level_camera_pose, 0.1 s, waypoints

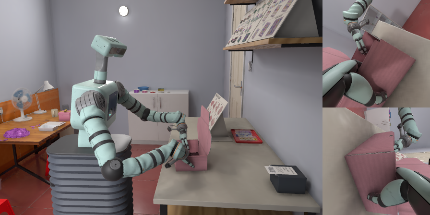R 150 540 1187, 60 79 11, 4 -16 99, 7, tips 15 38 104, 18 56 105, 4 58 104. L 137 543 1424, 25 96 -14, -3 15 99, 35, tips 12 -26 104, 18 -75 105, 4 -73 105. Base. Camera 573, 0 20 98, 100 2 0
R538635547560579511504484599007t500500500i500500500m500500500 L534636606525596486497515599035t500500500i500500500m500500500 B500500500

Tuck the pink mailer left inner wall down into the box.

R538636547562578510503486599001t499508497i500499500m500496499 L534636606525596486497515599034t500498500i500499500 B500501500
